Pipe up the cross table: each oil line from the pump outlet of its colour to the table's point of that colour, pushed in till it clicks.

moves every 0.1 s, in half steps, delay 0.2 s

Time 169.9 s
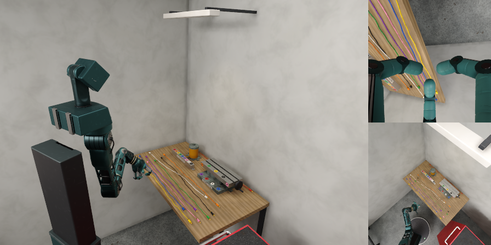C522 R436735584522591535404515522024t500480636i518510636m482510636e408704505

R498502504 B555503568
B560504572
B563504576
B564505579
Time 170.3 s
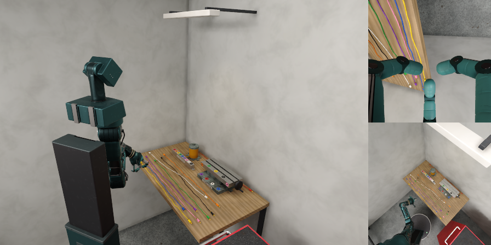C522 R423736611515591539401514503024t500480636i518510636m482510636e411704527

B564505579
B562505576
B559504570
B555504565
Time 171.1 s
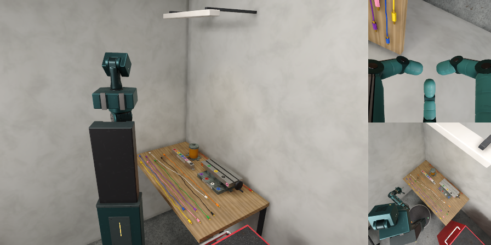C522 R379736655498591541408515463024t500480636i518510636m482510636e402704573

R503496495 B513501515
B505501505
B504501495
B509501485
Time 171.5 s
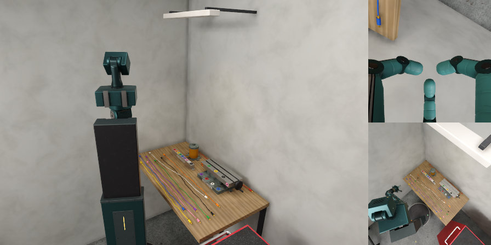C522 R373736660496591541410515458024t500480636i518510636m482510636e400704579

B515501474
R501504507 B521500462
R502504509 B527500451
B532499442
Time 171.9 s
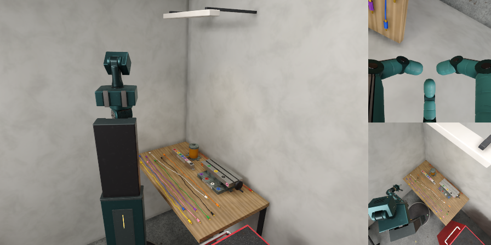C522 R380736667498591541408515464024t500480636i518510636m482510636e402704586

B536498433
R503500500 B540498426
B543497422
B545496417
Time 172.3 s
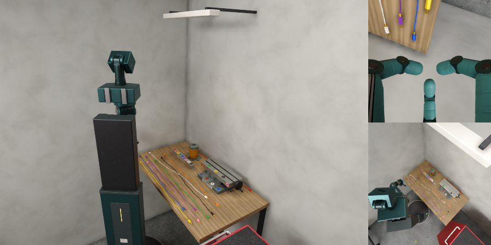C522 R400736686505591541403515480024t500480636i518510636m482510636e408704602

B547496414
R503500500 B549496414
B550495413
B550495412
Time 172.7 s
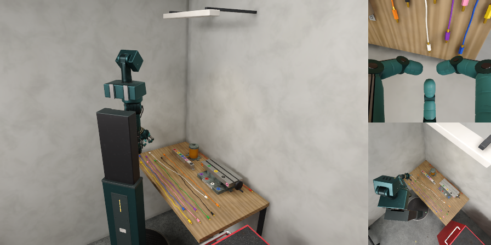C522 R433736705515591538401515503024t500480636i518510636m482510636e421704622

B549495416
B547495421
B544496426
B541496433
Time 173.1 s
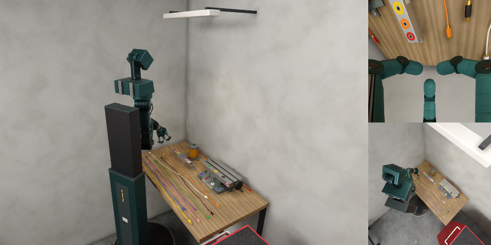C522 R472736716524591533405515528024t500480636i518510636m482510636e439704638

B537496439
B533497445
B529497455
R497498500 B524498464
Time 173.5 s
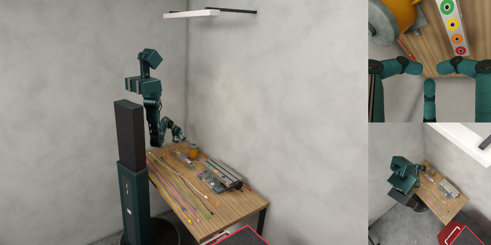C522 R503736718530591528412514546024t500480636i518510636m482510636e455704648

B518498473
B512498481
R496498498 B507498489
R494498499
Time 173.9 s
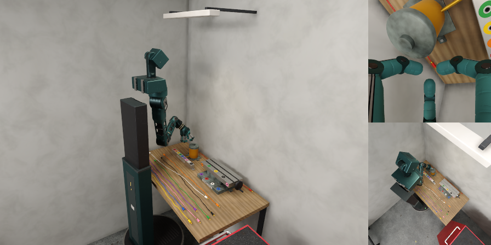C522 R518736718532591525417514553024t500480636i518510636m482510636e464704652

hold
hold
hold
hold
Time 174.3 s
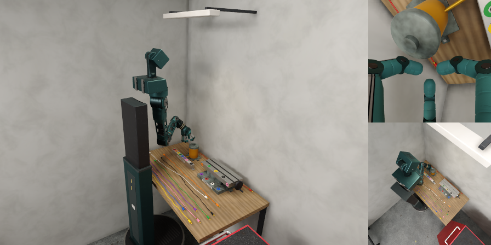C522 R518736718532591525417515553024t500480636i518510636m482510636e465704652

hold
hold
hold
hold
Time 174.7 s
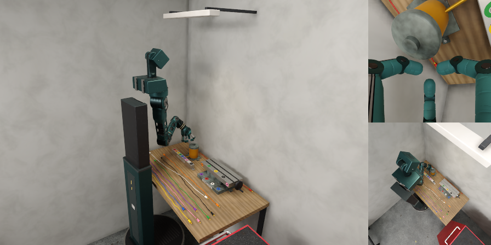C522 R519736718532591525417515554024t500480636i518510636m482510636e465704652

R501480517 B500500500
R501462540498498501500
R501454570494496502500
R501456593491496502500
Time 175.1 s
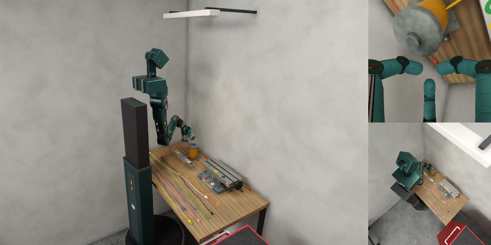C522 R519732721532591525417514553024t500480636i518510636m482510636e466702657

R500456607492496503500
R501460608492496503500
R510470604494496502500
R517484593496496501500
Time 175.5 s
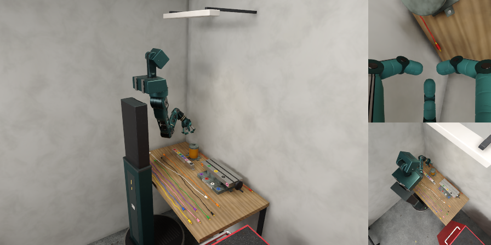C522 R519723742530593520415516550024t500480636i518510636m482510636e471693679

R514508560
R507528525498498501500
R504526505
hold
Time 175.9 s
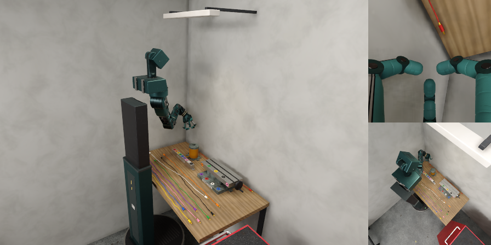C522 R521724756528594518414517548024t500480636i518510636m482510636e473684691

hold
hold
hold
R500506500e499508498
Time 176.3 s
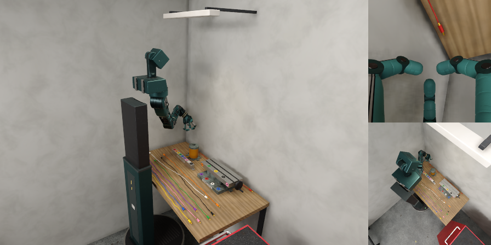C522 R521725756528594518414517548024t500480636i518510636m482510636e473684691

R500518500e500520500
R499532498e500532500
R500542500e499540498
R500552500e499544498
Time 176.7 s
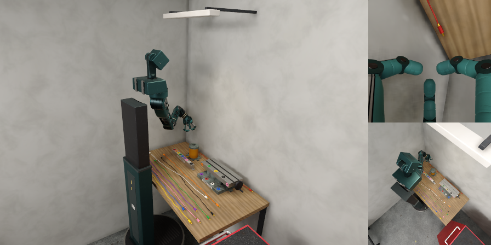C522 R521729756528594518414517548024t500480636i518510636m482510636e473688691

R500552500e499544498
R500544500e500542500
R500540500e500542500
R500540500e500542500
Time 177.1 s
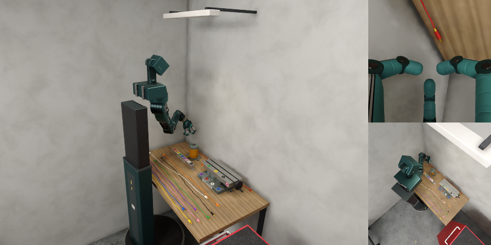C522 R521740756528594518414517548024t500480636i518510636m482510636e473697691

R500542500e500542500
R500540500e500542500
R500540500e500542500
R500542500e500542500
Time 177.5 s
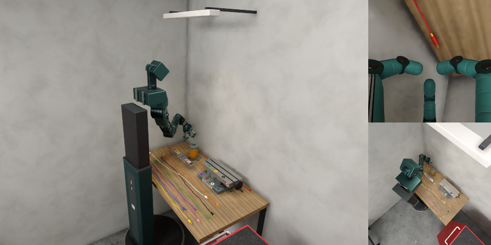C522 R521748756528594518414517548024t500480636i518510636m482510636e473706691

R500542500e500542500
R500540500e500542500
R500540500e500542500
R500536500e500542500
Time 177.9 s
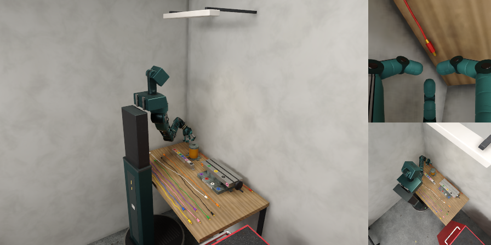C522 R521757756528594518414517548024t500480636i518510636m482510636e473715691

R500526500e501536502
Re501520502
hold
hold
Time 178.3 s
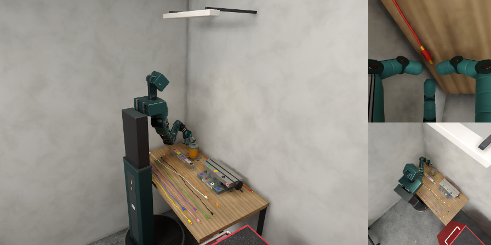C522 R521763756528594518414517547024t500480636i518510636m482510636e473722691

hold
hold
R512512496t500498500i501501500m499501500
R525522493502500499500
R531524491t500499500
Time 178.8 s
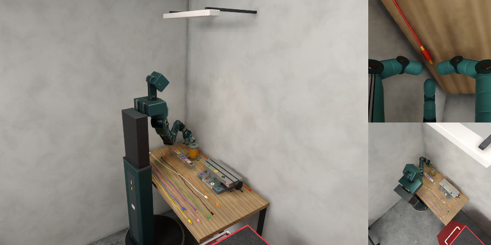C522 R521763756528594518414517547024t500480636i518510636m482510636e474722691

R528524493502502499500
R518526494
R506526498
R500524500
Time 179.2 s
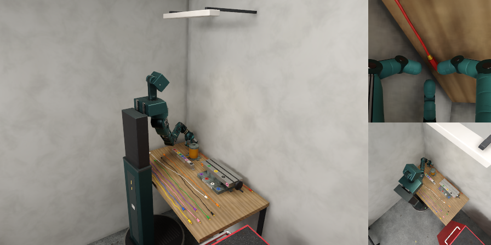C522 R527768754529594519414517549027t500478636i519511637m481511637e476723689

R498520501
R500514500
R500512500
hold
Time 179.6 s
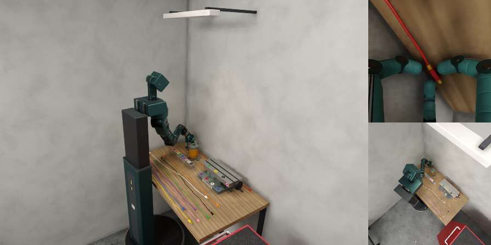C522 R528772754529594519414517548026t500478636i518511636m481511637e476723689

hold
Ri502501502
hold
Rt500503500i500500502m502499500
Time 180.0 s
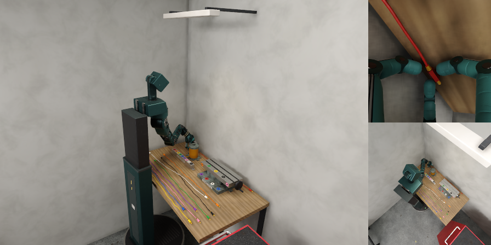C522 R527773754529594519414517548026t500478636i518510635m481511636e476722689

R498514501499500498500t500505500i497499501m504498500
R496516501497500502500t500505500
R493518498493500511500t500504500i497498501m504498501
R492518493490500516500t500504500i497498501m503498501
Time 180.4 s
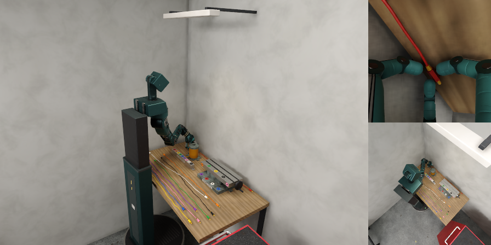C522 R527773754528594518414517548020t500482636i516509635m483510636e476722690

R490518490484500522500t500504500i497498501m502499502
R489520489481500525500t500499500i496498500m502499503
R486520488481500525500i496497500
R488516491484500522500i495497500m500500505
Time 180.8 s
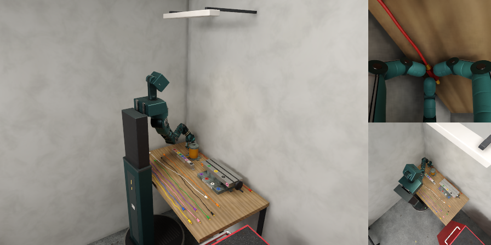C522 R526774754516598511412509547011t500486636i512507637m489506632e480717694

Ri499500500
Rm499501506
R497514492497500502500m499501506
hold
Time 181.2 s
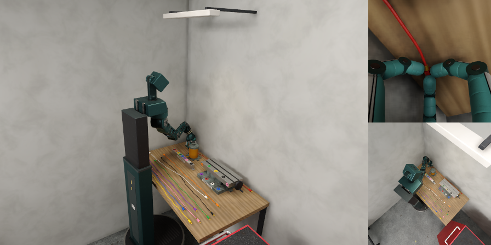C522 R524774753505600504412503547007t500482637i509505637m494504630e482713697

Rm498501506
Rm498501506
Rm498501507
R498510497m498501507
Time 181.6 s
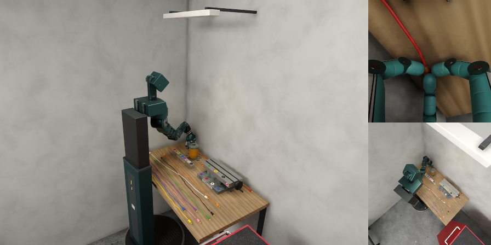C522 R524774753505600504412502547006t500482637i511506638m497502630e482713697

R498506497m498501507
R499500498t500504498i496498497m496502505
R499494498t500513492i484490486m507496496
R499484498t500521484i474485473m516491483
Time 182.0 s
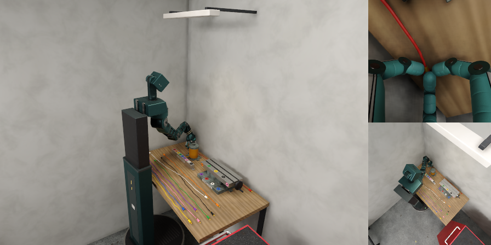C522 R524774752504600503412502547005t500482637i512507638m498501631e482713697

R498474501t500522482i471483466m522487474
R498476501t500519485i473484471m523487472
Rt500500503i499499502m499501503
Rt500502503i497498502
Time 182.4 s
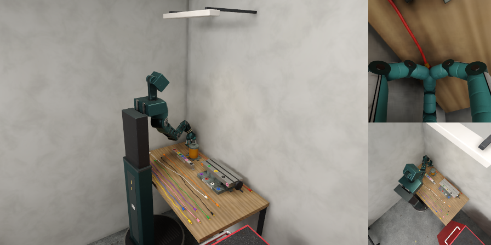C522 R523769752504600503412502547000t500491634i507504634m497502634e482713697

Rt500503502
Rt500500499i501500499m495503500
Rt500494499i506503498m491505500
Rt500488499i511506498m487507499
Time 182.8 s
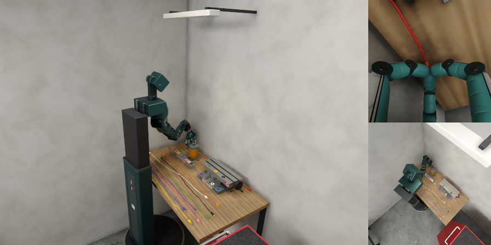C522 R523769752504600503412502547000t500490637i508505638m494503637e482713697

Rm490506500
hold
hold
Rt500499500
